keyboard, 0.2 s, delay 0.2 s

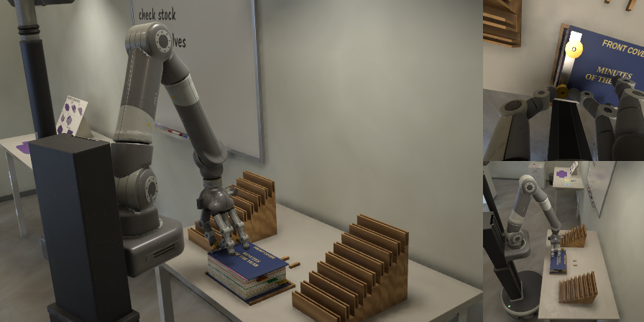R -121 746 1651, 1 100 -7, 70 -6 -71, 21, tips 0 -25 175, 30 96 176, 0 19 177, -30 95 176. Base. Camera 861, -2 28 96, 100 6 0

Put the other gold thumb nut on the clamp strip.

> e24 x15
